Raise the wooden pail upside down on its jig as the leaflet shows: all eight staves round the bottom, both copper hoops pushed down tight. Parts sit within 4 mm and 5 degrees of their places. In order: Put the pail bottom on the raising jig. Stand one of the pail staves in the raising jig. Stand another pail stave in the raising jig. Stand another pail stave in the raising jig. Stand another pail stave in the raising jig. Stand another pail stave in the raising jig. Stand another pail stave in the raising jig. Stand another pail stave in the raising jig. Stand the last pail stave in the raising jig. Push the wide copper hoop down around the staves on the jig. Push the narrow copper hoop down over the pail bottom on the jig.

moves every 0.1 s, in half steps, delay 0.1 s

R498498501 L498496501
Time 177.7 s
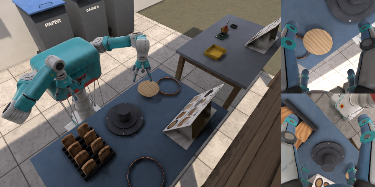C549 R398687409501600500567499574126t500427623i572500623m500572623r428500623e356668361 L504688448500600501432500427126t500573623i573500623m500427623r427500623e496665513

R498492501 L498492501
R497480503e498484501 L497478503e498484501
R497464503e497466503 L497462503e497466503
R497450503499500498500e495454504 L497448503499500498500e494452502
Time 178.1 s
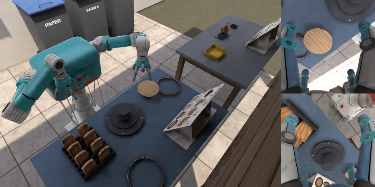C549 R397683409501600500567499574126t500427623i572500623m500572623r428500623e356664362 L504683448500600501432500427126t500573623i573500623m500427623r427500623e495661513

R497444503e497450505 L498444501e493452498
R498444501e497450505 L500444500e492452496
R500452500e498456504 L498452501e494456499
R498458501e497460503 L498458501e497460500
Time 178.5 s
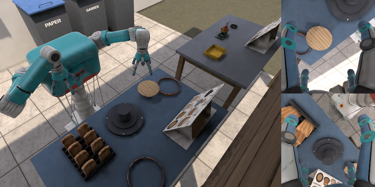C549 R397672409501600500567499574126t500427623i572500623m500572623r428500623e355653363 L504672448500600500432500427126t500573623i573500623m500427623r427500623e493651512

R498458501e497460503 L498458501e497460500
R498458501e497460503 L498458501e497460500
R498464501e498466501 L498466501e498466501
R500476500e497474500 L500476500e501474502
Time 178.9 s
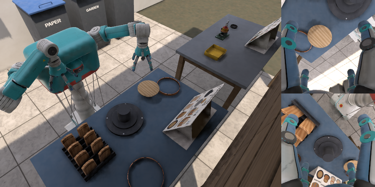C549 R397663409501600500567499574126t500427623i572500623m500572623r428500623e355645363 L504664448500600500432500427126t500573623i573500623m500427623r427500623e493642512

L500490500e503490500
Le501498502
hold
hold
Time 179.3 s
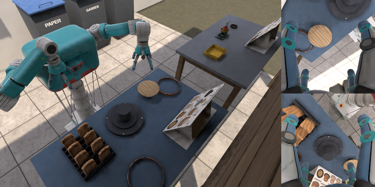C549 R398663409501600500567499574126t500427623i572500623m500572623r428500623e354644363 L504664448500600500432500427126t500573623i573500623m500427623r427500623e493641513

L497494503
B500500501
B500500506
B500500514
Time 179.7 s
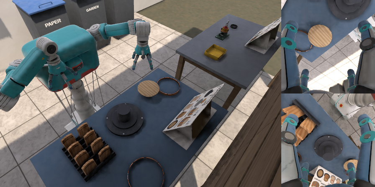C549 R398662409501600500567499574126t500427623i572500623m500572623r428500623e355643363 L504664448500600500432500426126t500573623i573500623m500427623r427500623e493641513

B500500524
L498496504 B500501533
R500498503 B500502540
R501498502 L500498503 B500503546
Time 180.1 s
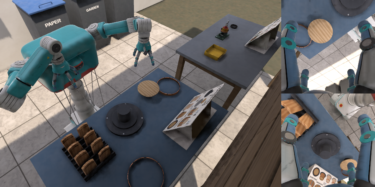C549 R404662412501600500560499580126t500427623i572500623m500572623r428500623e366643361 L506663460500600500439500421126t500573623i573500623m500427623r427500623e490641523

R501498502501500502500 B500505552
B500507558
L499496503 B500509563
R501498502 B500511567
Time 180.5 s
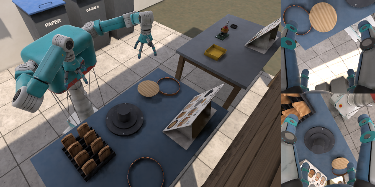C549 R417662418501600500545499589126t500427623i572500623m500572623r428500623e388643361 L509663483500600500454500411126t500573623i573500623m500427623r427500623e482641543

B501513572
B501516576
L501498502 B502518577
B503521580
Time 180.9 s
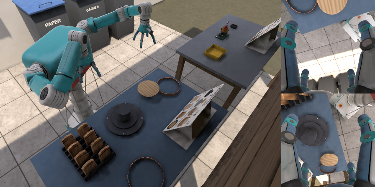C549 R431662428500600501524499597126t500427623i572500623m500572623r428500623e415643367 L506664513500600500475500403126t500573623i573500623m500427623r427500623e466641565

B504524579
B504526572
B504529568
B504532566
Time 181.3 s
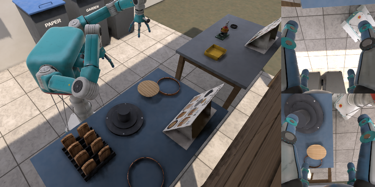C549 R445662444500600501498499600126t500427623i572500623m500572623r428500623e446643381 L496664545500600500501500400126t500573623i573500623m500427623r427500623e444641585

B503535562
B503537556
B502540552
B502543543
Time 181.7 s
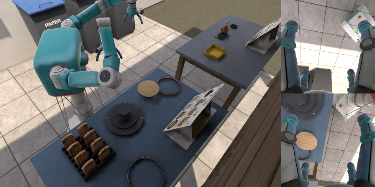C549 R455662461500600501476499597126t500427623i572500623m500572623r428500623e471643399 L482663571500600500524500403126t500573623i573500623m500427623r427500623e422641598

L500498500499500502500 B501545536
B501547530
B500549527
B500551518
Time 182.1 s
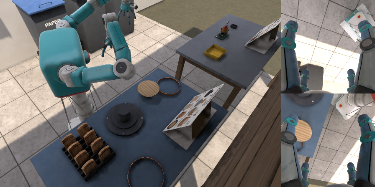C549 R460662473500600501462499592126t500427623i572500623m500572623r428500623e484643414 L470663585499600500538500407126t500573623i573500623m500427623r427500623e408641603

B499552511
L499496497 B499553506
B498554503
B500554496
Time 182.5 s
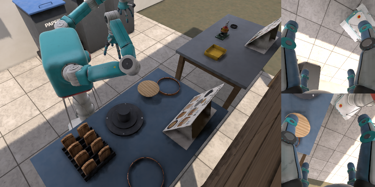C549 R462662476500600501458499591126t500427623i572500623m500572623r428500623e488643418 L468664589499600500541500409126t500573623i573500623m500427623r427500623e404641604

B507554495
B519555487
R505500503 L508502502 B531554481
L509502500 B541553479
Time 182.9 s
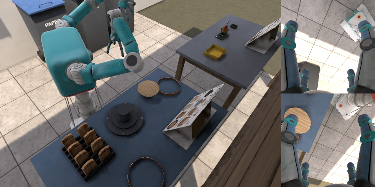C549 R470662483500600501455499589126t500427623i572500623m500572623r428500623e498643426 L473663595499600500544500410126t500573623i573500623m500427623r427500623e409641609

R503498499 B550552478
B556551477
B560550477
B560549477
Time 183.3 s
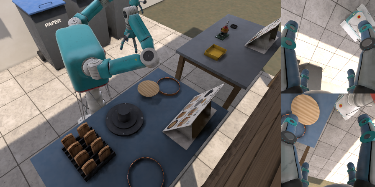C549 R492662494500600501455499589126t500427623i572500623m500572623r428500623e521643437 L495664607499600500544500410126t500573623i573500623m500427623r427500623e431641620

B559548477
B555547476
B549546476
B539545476
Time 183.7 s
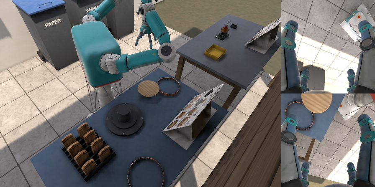C549 R515662505500600501455499589126t500427623i572500623m500572623r428500623e543643448 L517664618499600500544500410126t500573623i573500623m500427623r427500623e453641631

B529545476
L493494496 B517545476
B505545474
B499545469
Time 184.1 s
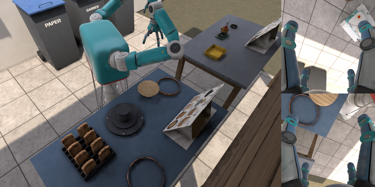C549 R522662507500600500457500590126t500427623i572500623m500572623r428500623e549643449 L528664620499600500542500409126t500573623i573500623m500427623r427500623e463641634

B497543476
B497541486
B498541473
R498498499 L498498499 B499540459
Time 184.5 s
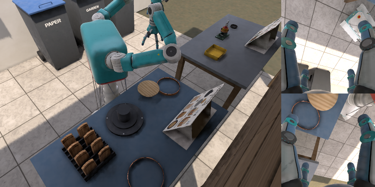C549 R521662502500600500464500593126t500427623i572500623m500572623r428500623e543643442 L535664614499600500535500406126t500573623i573500623m500427623r427500623e472641633

B499538452
L499496497 B499536447
R499498502 B499535441
L501498498 B499533437
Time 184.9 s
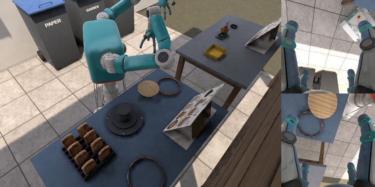C549 R518662489500600501480499598126t500427623i572500623m500572623r428500623e530643427 L549664597499600500519500402126t500573623i573500623m500427623r427500623e491641626

B500530435
B501527433
R500498502 B502525423
B502523416
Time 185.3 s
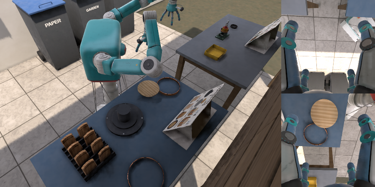C549 R511662475500600501500499600126t500427623i572500623m500572623r428500623e510643411 L564664574499600500499500400126t500573623i573500623m500427623r427500623e513641615

L498496494 B502520416
B503516419
L500498502 B504513421
R500498500 B505510417
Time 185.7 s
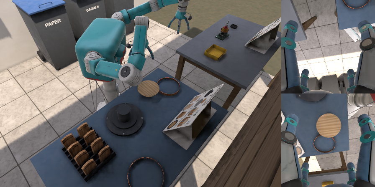C549 R499662460501600501524499597126t500427623i572500623m500572623r428500623e484644398 L575663544499600500475500403126t500573623i573500623m500427623r427500623e535641595

B506508416
B506505420
B506502425
B507499430
